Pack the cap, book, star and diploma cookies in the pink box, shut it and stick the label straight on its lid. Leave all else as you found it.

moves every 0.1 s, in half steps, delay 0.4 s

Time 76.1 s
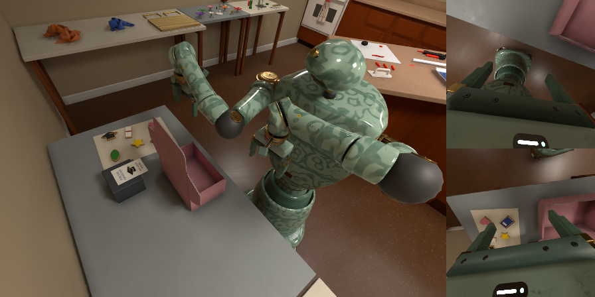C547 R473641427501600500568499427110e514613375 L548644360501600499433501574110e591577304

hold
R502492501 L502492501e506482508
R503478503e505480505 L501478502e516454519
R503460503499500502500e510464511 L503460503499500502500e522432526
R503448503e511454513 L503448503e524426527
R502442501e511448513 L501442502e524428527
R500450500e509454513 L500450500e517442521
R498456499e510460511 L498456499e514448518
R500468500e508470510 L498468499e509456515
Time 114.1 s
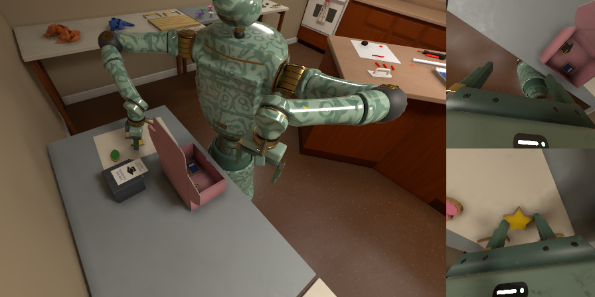C547 R416690420483598498515501401055e393599476 L536634346500600500415500553110e606574359

hold
R501464501
R507430502
R530418499499494501500
R558428500500488500500
R585442500500484500500
R600456499500482500500
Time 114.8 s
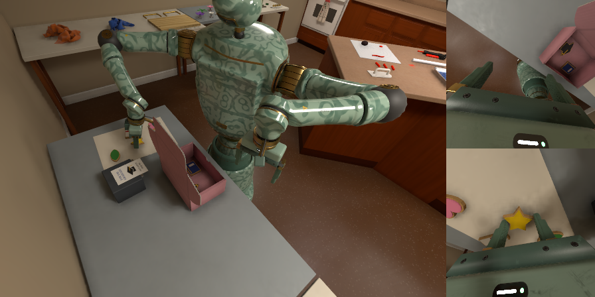C547 R416685420483598498515500401053e393598476 L535634346500600500415500553110e606574359

R608464494500480500500
R607466485501480499500
R599470465501480499500
R588478442500478500500
R573488420500478500500
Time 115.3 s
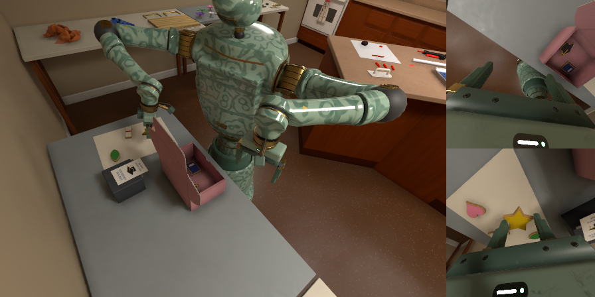C547 R435669420483598495527500404053e395588471 L536634346500600500415500553110e606574359

R559494405499478499500
R551496394500480497500
R545498394499480499500
R542500396499480499500
R539500405499482499500
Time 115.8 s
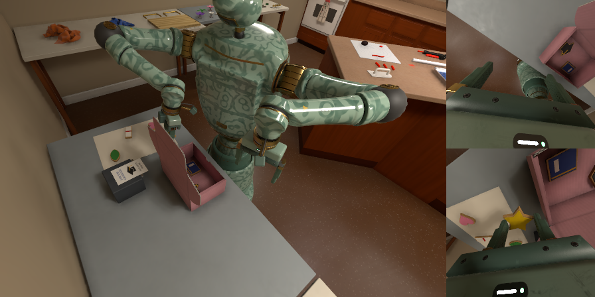C547 R458664406484598493545501411053e407581446 L536634346500600500415500553110e606574359

R524500438
R511498471497496500500
R500498492497498500500
hold
hold
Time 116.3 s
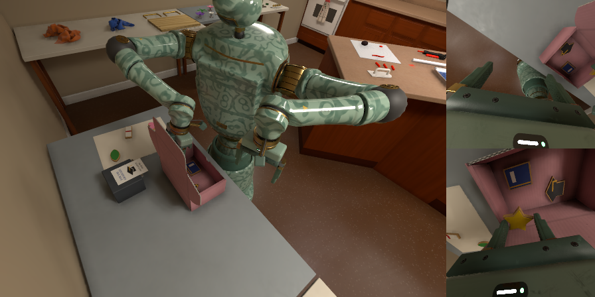C547 R470664381486599491559501419053e422586429 L536634346500600500415500553110e606574359

hold
hold
R503542497
R504586493
R504610496
R501600499
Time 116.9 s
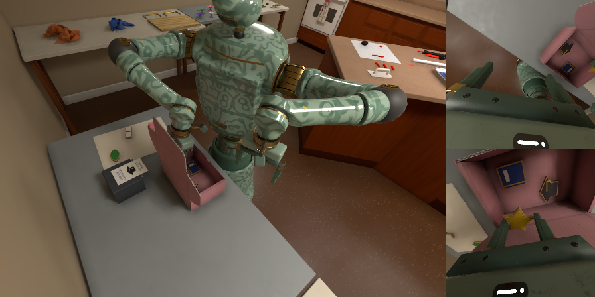C547 R470664379486599490560500420053e424587428 L536634346500600500415500553110e606574359

R500572503
R500542503
R500518500
R500508500500500500511
hold
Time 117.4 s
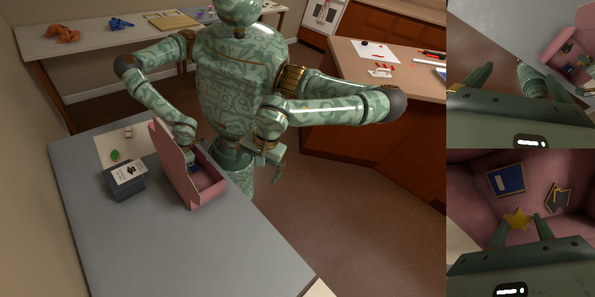C547 R471683377487599490560500420053e426600425 L536634345500600500415500553110e606574359

hold
hold
hold
hold
R500456500
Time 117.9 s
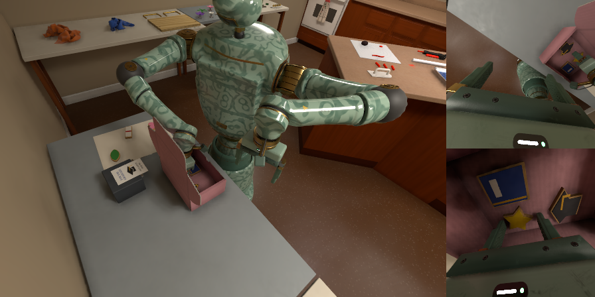C547 R471689378487599490560500420064e426604424 L536634346500600500415500553110e606574359

R500412503
R498392507
R494400517500502500509
R482428545501506499500
R468458577503508497511e449464551
R461482598504510496500e435482565
R459494602503512494508e439488569
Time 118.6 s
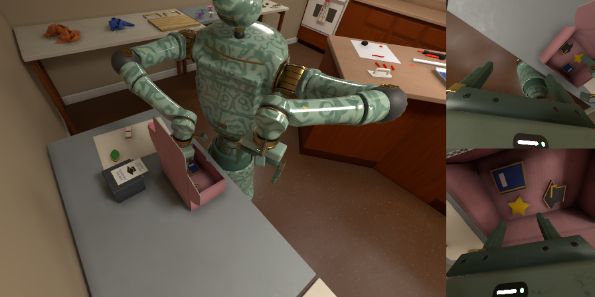C547 R470672378486598489560499420064e424594426 L536634346500600500415500553110e606574359

R458498601503512494500e441492575
R456498599504512496506
R448504596506512495500
R438508589506514495503
R429514576504512496500
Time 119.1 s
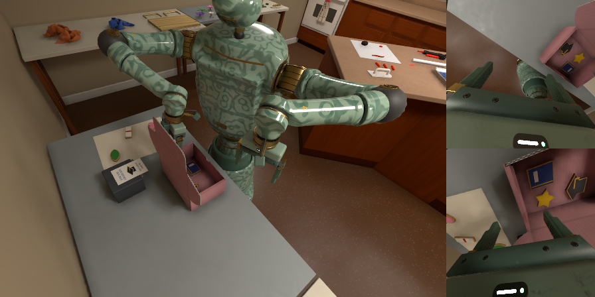C547 R461664399489599491554498416091e412585439 L535634346500600500415500553110e606575359

R418518564504512496500
R409522553503512494500
R404524544503512494500
R403526540504512496500
R403526537504512496500
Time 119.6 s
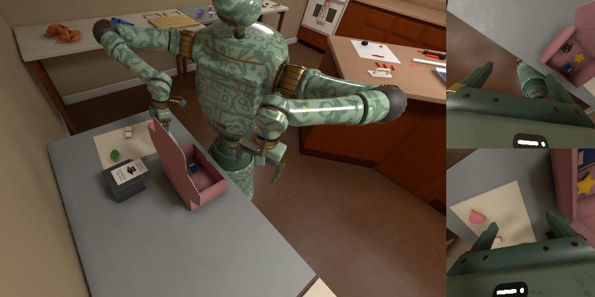C547 R445666421493600495544499410100e398586464 L536634346500600500415500553110e606574359

R404526536503512497500
R406526537503512497500
R407524536503512497500
R417520532503510497500
R446514521501506499500
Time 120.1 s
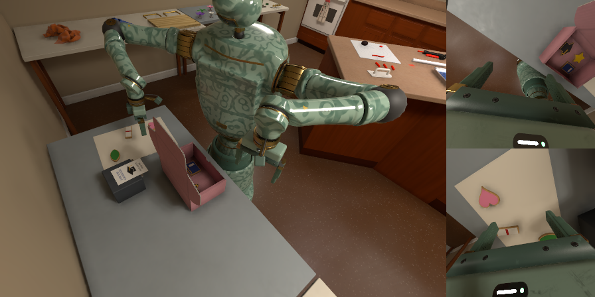C547 R420672431498600498534499406100e393594493 L536634346500600500415500553110e606574359

R474506511
hold
hold
hold
R500500500
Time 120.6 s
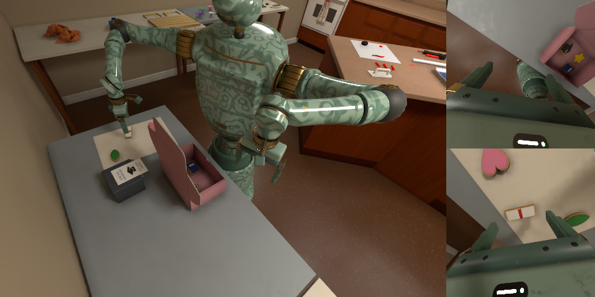C547 R401678439500600500527500404100e394599507 L535634346500600500415500553110e606574359

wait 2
R500530500
R500558500500500500497
R500560500
R501540499500500500497
R501520501
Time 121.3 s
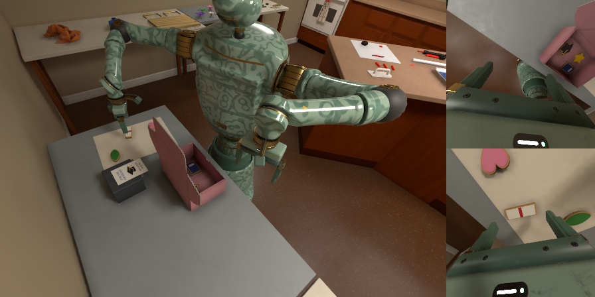C547 R400678439500600500527500404100e394599507 L536634346500600500415500553110e606574359

R501510501500500500497
hold
hold
R500498500499500501497
hold
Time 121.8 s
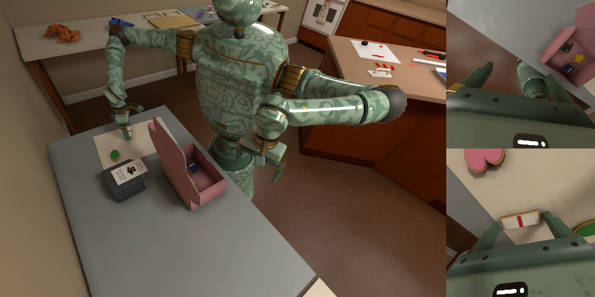C547 R400689439500600501527501404094e394602503 L536634346500600500415500553110e606574359

R501498501500500500497
hold
R500500500500500500497
hold
R500498500500500500497
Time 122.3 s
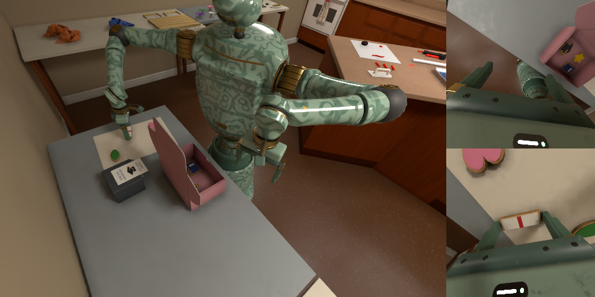C547 R400690438499600500527500404088e394602503 L536634346500600500415500553110e606574359

R501498501
R501498501500500500497
hold
R500500500
hold
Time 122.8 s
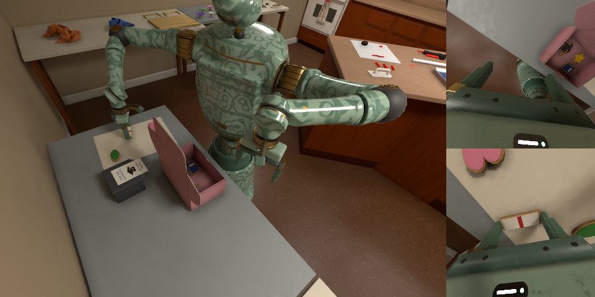C547 R400690438500600500527500404080e394602503 L536634346500600500415500553110e606574359

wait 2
R501464501
R507432499e504478518
R529422492499498499500e503474511
R554432485500494500500
R577448477500492500500
R593462470500492500500
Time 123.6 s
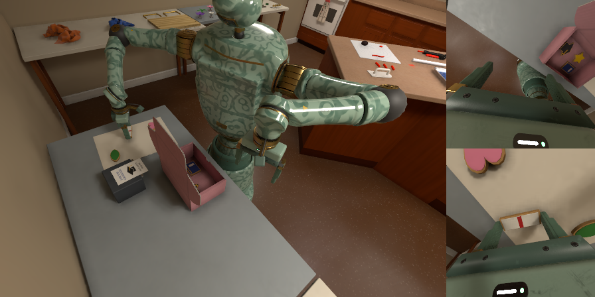C547 R400687439500600500527501404079e394601504 L535634346500600500415500553110e606574359

R603470469501490499500
R601472470501490499500
R601472467500490500500
R602474462499490499500
R599480453499490499500
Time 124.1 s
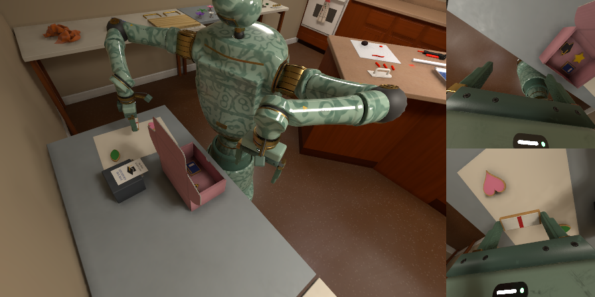C547 R415672434500600500531500405079e393596500 L535634346500600500415500553110e606574359

R593484445499490499500
R588490436500490500500
R584494429500490497500
R583498424500490497500
R580500422499490499500
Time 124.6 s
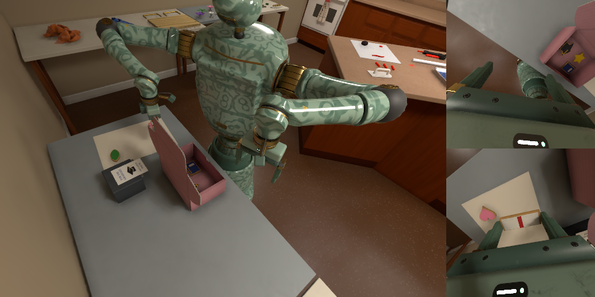C547 R441665425499600500540500408079e394589475 L536634346500600500415501553110e606574359

R579500420499490499500
R579498420499490499500
R579498420499492499500
R577500421497492500500
R579500420497490500500
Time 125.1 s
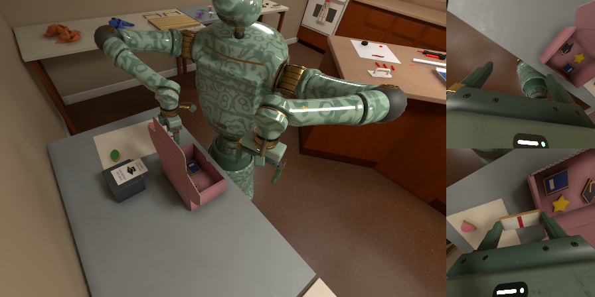C547 R463664406499600501548501412079e407585445 L535634346500600500415501553110e606574359

R577500421499490499500
R574498424499490499500
R568498430499492499500
R545500452497494500500
R522500477
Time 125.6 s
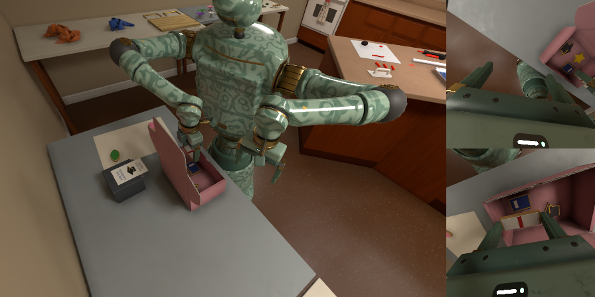C547 R484664386499600501555501417079e427586425 L536634346500600500415501553110e606574359

hold
R499498499499500499500
hold
hold
R500500500
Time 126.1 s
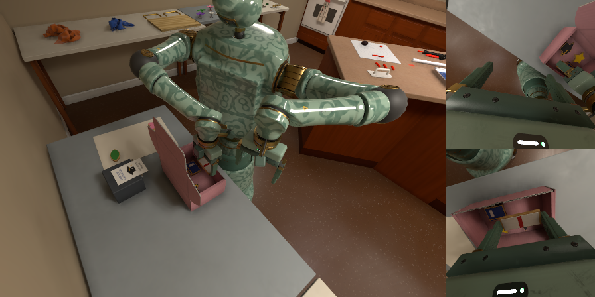C547 R498664372499600501560501420079e444590416 L536634346500600500415500553110e606574359

hold
R500506500
R500544503
R500586503
R500610503
R500604503
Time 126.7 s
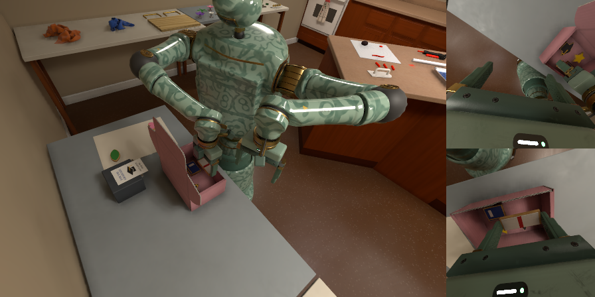C547 R498664372500600500560500420079e443590416 L536634346500600500415500553110e606574359

R500574503
R499540501
R500518500
R500506500500500500511
R501502501
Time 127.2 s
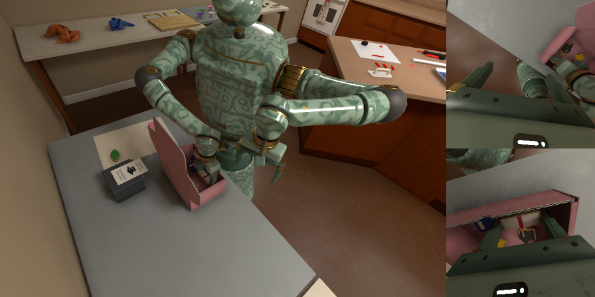C547 R498684372500600501560501420079e445604415 L536634346500600500415500553110e606574359

hold
hold
hold
hold
R500462500
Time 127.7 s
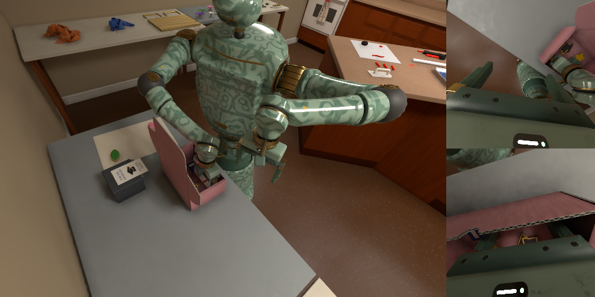C547 R498690372500600501560501420090e446608415 L536634346500600500415500553110e606574359

R500424500
R500406500
R501408501
R500410500500500500500
R500418500
R501446501
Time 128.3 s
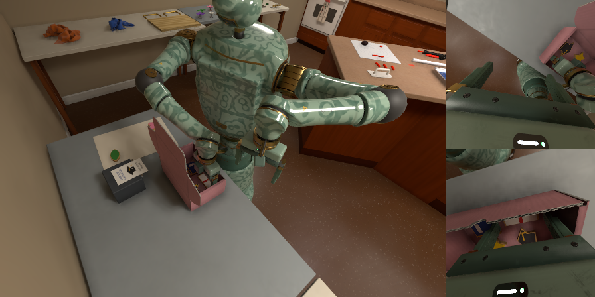C547 R498683372500600500560500420090e445602415 L536634346500600500415500553110e606574359

R500474500
R500494500
hold
hold
hold
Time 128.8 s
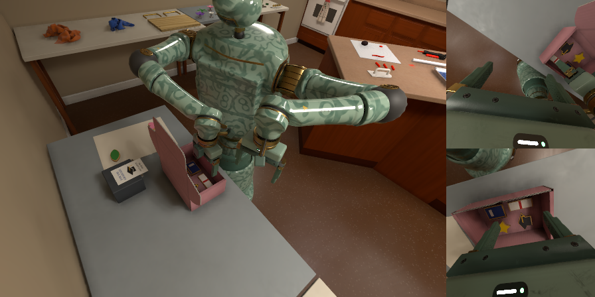C547 R498662372500600500560500420090e443589416 L536634346500600500415500553110e606574359

B498503497
B495508493
B491514487
B488520482
B485525478
B482530474
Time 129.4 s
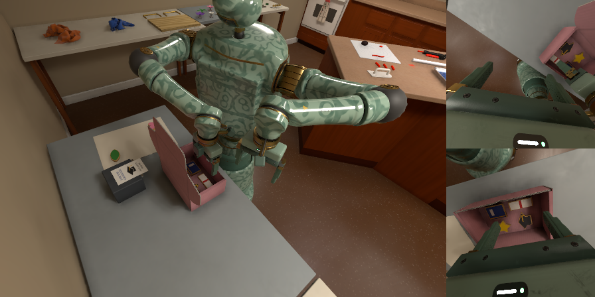C547 R498661372500600500560500420090e443588417 L535634346500600500415500553110e607574359

B480534470
B478537467
B476539465
B476541464
B476541464
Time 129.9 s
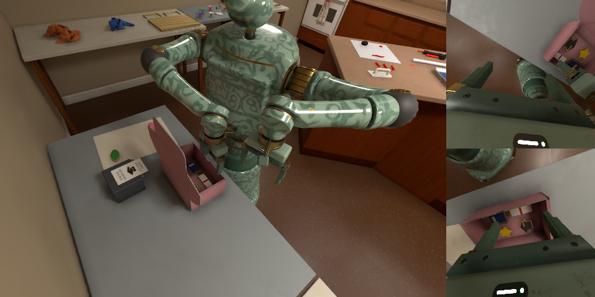C547 R504661375500600500555500416090e453588422 L540634345500600500419500559110e611574353

B476541464
B476539465
B478537468
B480534471
B482530474
